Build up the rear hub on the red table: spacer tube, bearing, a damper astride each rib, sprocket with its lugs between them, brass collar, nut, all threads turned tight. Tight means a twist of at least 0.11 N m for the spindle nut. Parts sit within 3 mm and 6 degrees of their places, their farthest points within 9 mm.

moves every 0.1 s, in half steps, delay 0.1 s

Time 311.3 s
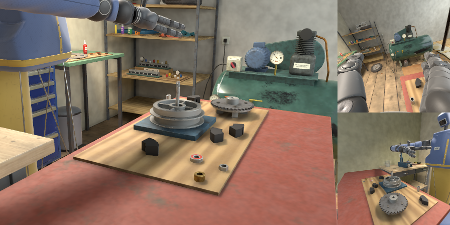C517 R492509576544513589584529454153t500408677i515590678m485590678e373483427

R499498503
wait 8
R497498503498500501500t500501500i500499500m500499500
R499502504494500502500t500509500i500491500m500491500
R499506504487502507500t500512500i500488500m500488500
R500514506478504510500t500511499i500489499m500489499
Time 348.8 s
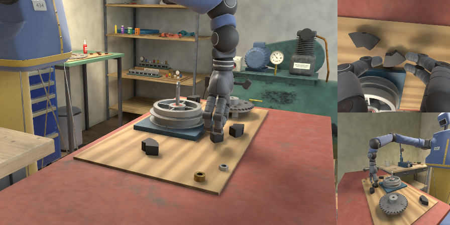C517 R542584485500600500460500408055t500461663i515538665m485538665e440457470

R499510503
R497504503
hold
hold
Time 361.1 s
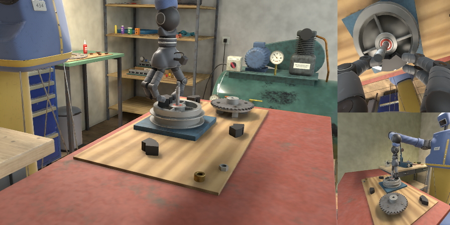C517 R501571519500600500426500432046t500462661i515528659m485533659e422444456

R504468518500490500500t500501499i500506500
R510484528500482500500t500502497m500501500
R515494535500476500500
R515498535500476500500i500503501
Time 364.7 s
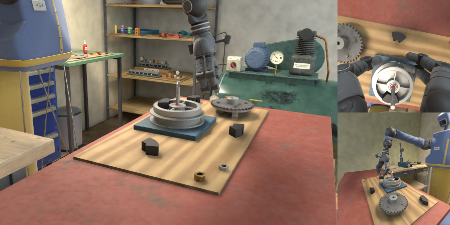C517 R542559507525597494472501404054t500461663i515538665m485537665e427437464

R567542463504490530500
R556540472505490526500
R540546481502492518500
R525548487502494512500
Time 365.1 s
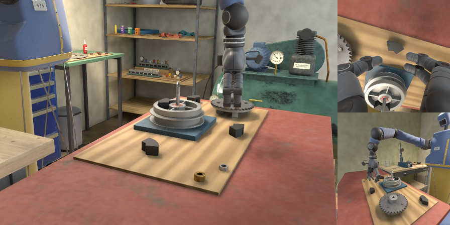C517 R555569499504600500479501402054t500461663i515538665m485537665e446446481

R511544494499496504500
R502534499
R497520503
R497508503
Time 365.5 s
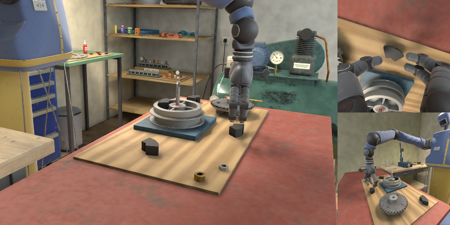C517 R558578498500600500481500402054t500461663i515538665m485537665e453453488

hold
hold
hold
R498514505500498500500
R498530505
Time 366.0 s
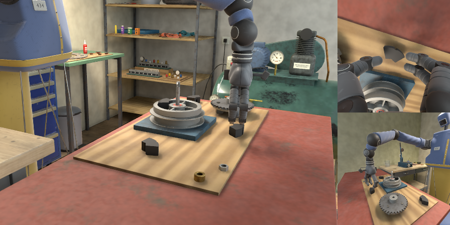C517 R558579498500600500481500402054t500461663i515538665m485537665e453454488

R498538505
R499530503
R497518503
R499506503
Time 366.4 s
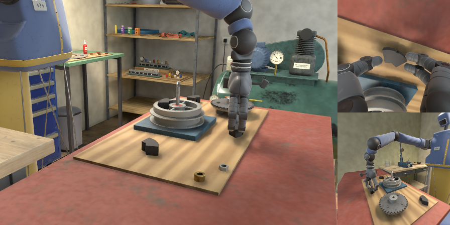C517 R557586499500600500482500402054t500461663i515538665m485537665e454459488

hold
hold
hold
Rt500504495i500495495m500495495
hold
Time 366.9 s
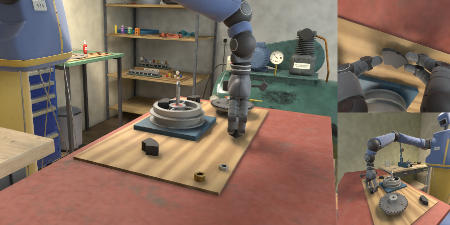C517 R557588499500600500482500402054t500461663i515538665m485537665e454459488

Ri500496496
Rt500501500i500501499m500497499
Rt500497504i500501500m500495500
hold
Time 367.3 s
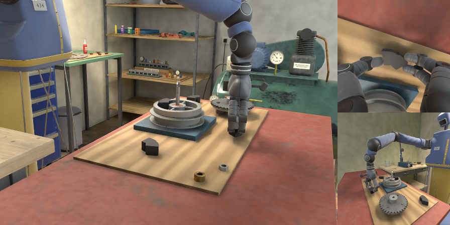C517 R558588499500600500482500402047t500464659i515534661m485532660e454459488

Rt500501501i500499500m500500499
Rt500505498i500497499m500500499
Rt500507498i500496499m500499499
Rt500506496i500495498m500497499
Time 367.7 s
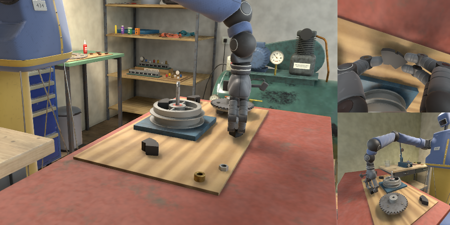C517 R558588499500600500482500402047t500463661i515534660m485530660e454459488

Rm500496499
hold
hold
R497480503500502500500
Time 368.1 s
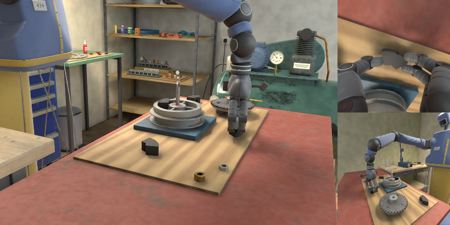C517 R558588499500600500482500402044t500465659i515533660m485530659e454459488

R497464503500508500500i500495499
R499446503500518500500
R494440502500528500500
R487440505500534500500
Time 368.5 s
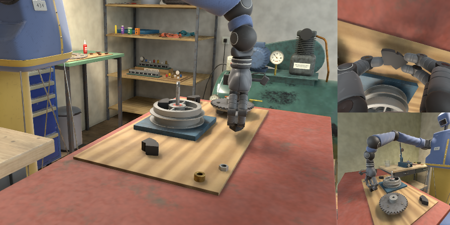C517 R557582499500600500476500403044t500465659i515533660m485529659e453456488

R476448504500538500500
R467458508501538502500
R457466509501538502500e478486474
R451472511500538500500
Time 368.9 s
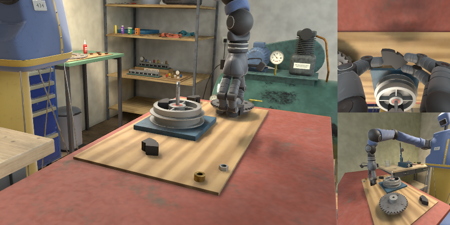C517 R553571499500600500451500413044t500465659i515533660m485529659e448451482

R445476511500538500500
R440482511501538502500
R438482512501538502500
R437484514501538502500t500503499m500496498
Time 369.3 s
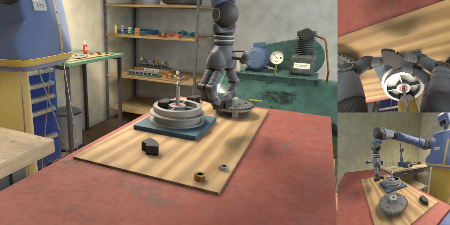C517 R544567501501600500431500428044t500465659i515533660m485529659e440448472

R437484514501536502500
R436484512501536502500e466482472
R436486512500538500500e465474474
R437484514500538500500e464488470
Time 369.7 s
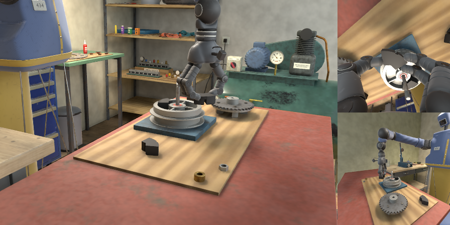C517 R530564503500600500413500450044t500465659i515532660m485529659e431446464

R437486514503538501500e463504467
R436486512503538501500e463504469
R440488511501536502500e468492477
R448490510501532502500e477478489
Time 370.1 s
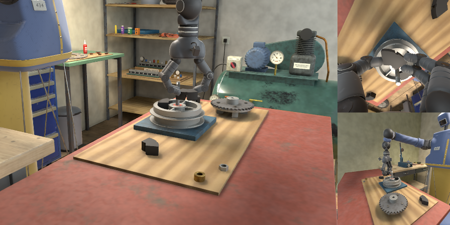C517 R515561505501600500402501480044t500465659i515532660m485529659e422444457

R459494510501526502500e481486490
R473500508501518502500e491502493
R486506503501512502500
R494516502501508502500
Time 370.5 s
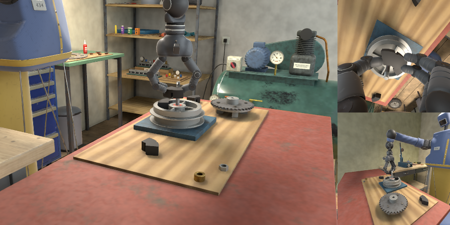C517 R506560507500600500400500500044t500465659i515532660m485529659e417441454

R499524503500504500500
R499518504
R497508503
Rt500504499i500495498
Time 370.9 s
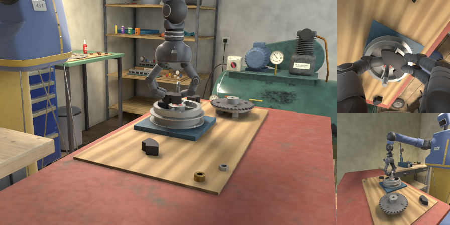C517 R506565506500600500400500504044t500465659i515532660m485529659e418443453

hold
hold
R498506501
R497514499
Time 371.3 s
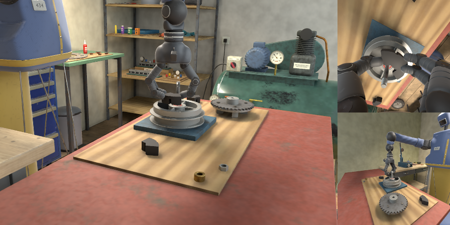C517 R506565506500600500400500504044t500464659i515532660m485529659e418444453

R496516499
R498512501
R498510501
R499510503
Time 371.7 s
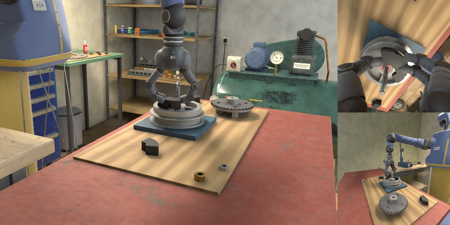C517 R506569506500600500400500504044t500464659i515532660m485529659e418446453

R497508503
R497508503
R498506501
R498504501
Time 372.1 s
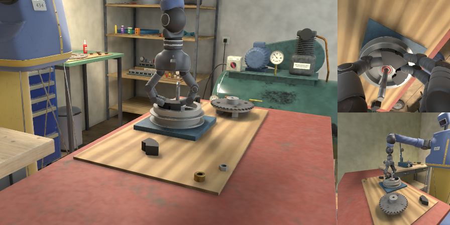C517 R505571506500600500400500504043t500464659i515532659m485528659e419447453

hold
hold
hold
R498500501t500502499i500498499m500498499
Rt500500499i500499500m500499500
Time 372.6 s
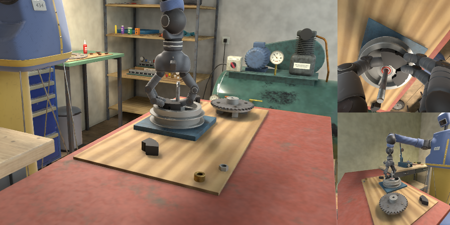C517 R505572506500600500400500503043t500464659i515532659m485528659e419448453

R498490501500502500500t500499502i500501500m500501500
R500472500
R502460499500502500500e497480503
R506460500500506500500
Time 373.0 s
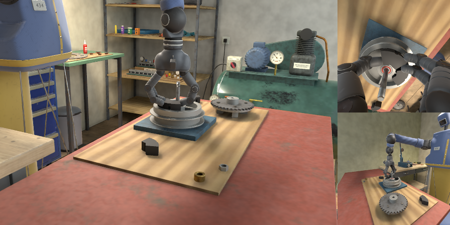C517 R506570506500600500400500504046t500462661i515533659m485529659e418447453

R518472496500514500500t500501498i500501500m500504500
R533486490500522500500i500502501m500505501
R538498487500524500500
R531506491500520500500
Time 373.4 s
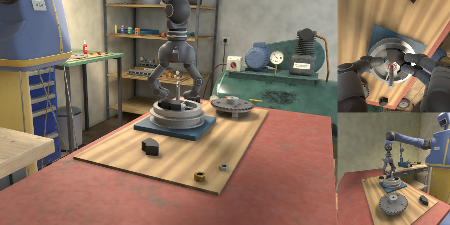C517 R510565504500600500401500514046t500464659i515533659m485532659e419444454

R518514496498512501500
R506522500497506499500
R501526502499502498500
R496526501m500501501
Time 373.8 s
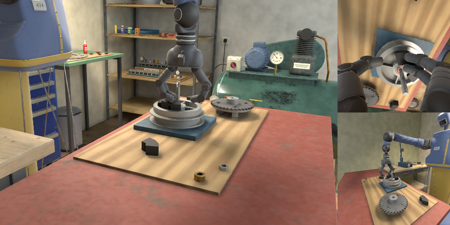C517 R514567503499600500403499524048t500464659i515534660m485534660e423447456

R496528501
R498530501
R501526502
R500528500i500501503m500501503
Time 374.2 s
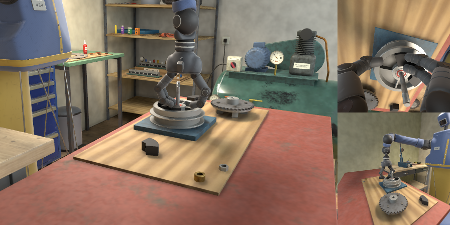C517 R514572503499600500403499524048t500464659i515534658m485534658e423450456

Rm500502504e502510499
Ri500502505m500502505
Ri500502506m500503506
R500524500i500503507m500503507
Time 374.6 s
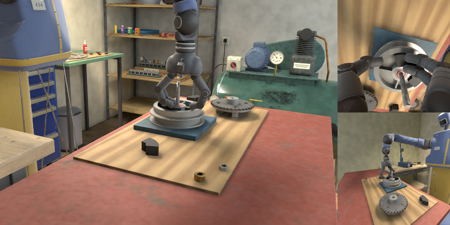C517 R514573503498600501403498524047t500464659i515534657m485534657e425449457

hold
R500516500t500497504i500505510m500505510
R500496500i500506511m500506511
R498468501498496494500i500508512m500508512
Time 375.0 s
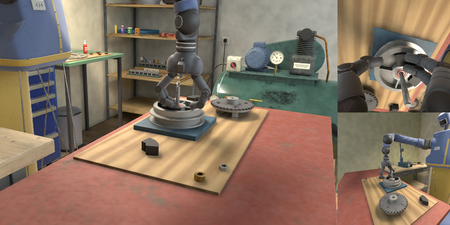C517 R514572503498600501403498524048t500464659i515534658m485534658e425449457

R496432501498492494500i500508509m500508509
R494400508498490494500i500504503m500504503
R497388522498486494500i500497496m500497496e480442503
R504410545498484488500i500495494m500495494e487454507
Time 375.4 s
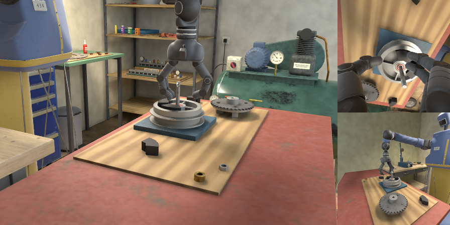C517 R515560503500600500402500520059t500461663i515543671m485542671e421442456

R511444577497482480500e493474505
R514480597495482474500e504494505
R517506607496484470500i500500499m500500499e513506508
R516518609496486470500
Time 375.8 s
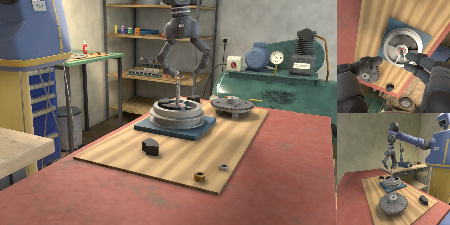C517 R516547514511599499401511509054t500461663i515537665m485537665e419435457

R514524610494486472500
R516528609494486479500
R518532608495488487500e559516547
R518534608497488497500e569514562
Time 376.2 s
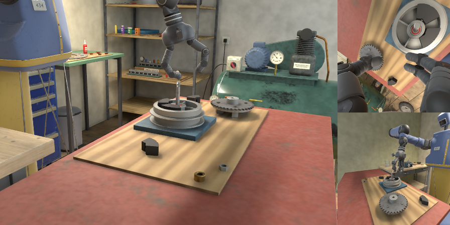C517 R521552539533594496406533496054t500461663i515537665m485537665e427437463

R519536606498486507500e576518577
R521538605498486518500e579522584
R520538603500488523500e581526596
R522538603499488528500e576524600
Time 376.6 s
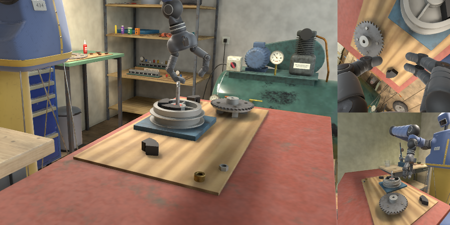C517 R524559559531595497406530487054t500461663i515537665m485537665e444440480

R521540601500486530500
R519536593501488527500
R514534580501490521500
R509528556501492515500
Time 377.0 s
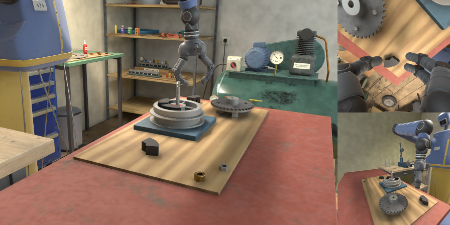C517 R529569583508600499403508477054t500461663i515538665m485537665e459445503

R506522534501494508500
R502520516501496504500
R500526506
R499526503
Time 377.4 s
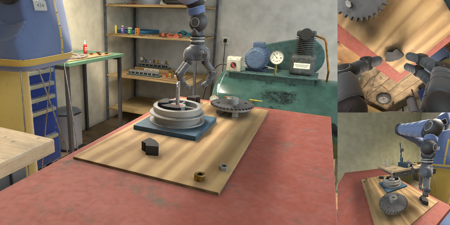C517 R531575591500600500404500473054t500461663i515538665m485537665e465450513

R499516503
hold
hold
hold
